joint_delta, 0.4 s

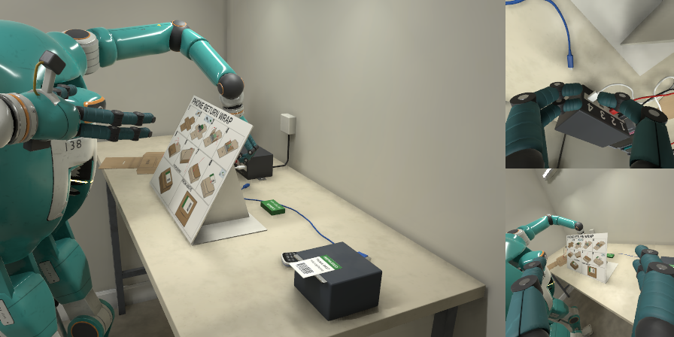R joints 22 42 39 109 -57 94 -112, 364 -309 361, 26 96 -9, 92 -28 -27, 126, tips 0 -75 146, 12 74 147, -12 74 147. L joints 87 76 -95 106 82 -71 33, 449 352 75, 6 18 -98, -95 32 0, 19, tips 0 19 129, 12 -17 131, -12 -18 131. Torso joints 482. Base. Camera 681 -941 497, -14 94 -32, 99 15 1

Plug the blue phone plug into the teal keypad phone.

R502502503502503499502500 L483399507403534514624501t500500500i500500500m500500500 T499 B500500500
